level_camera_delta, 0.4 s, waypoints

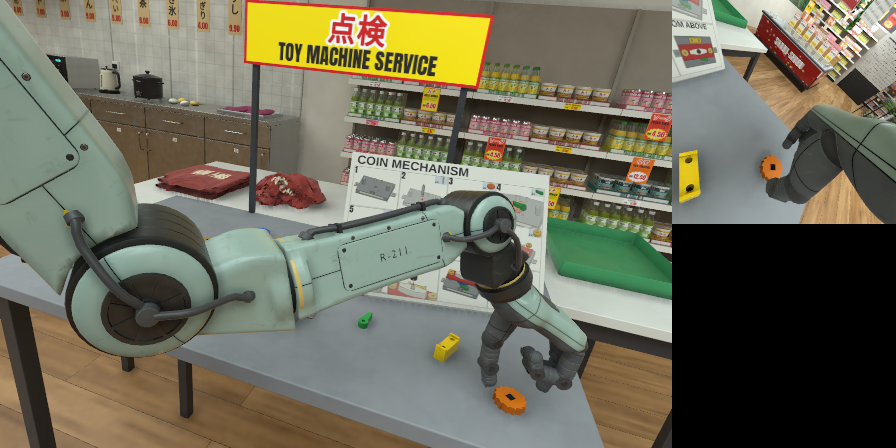R 296 371 444, 0 100 0, 100 0 -2, 36, tips 20 18 149, 20 94 150, 8 52 89, -13 49 80. Base. Camera 419, 4 35 93, 99 -10 0

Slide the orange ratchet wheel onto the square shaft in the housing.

R499512500499541500501t500500500i500501500m500500499r500500500 B500500500
